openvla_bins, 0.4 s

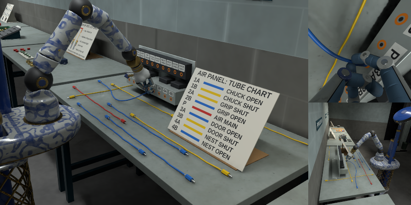R -22 -63 1661, 39 71 58, 71 -64 30, 25, tips 0 29 101, 10 -13 138, -8 -14 137. Base. Camera 609, 2 -93 -36

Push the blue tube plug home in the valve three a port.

129 127 129 128 128 128 17 128 128 128 128 128 128 128 128 128 128 128 128
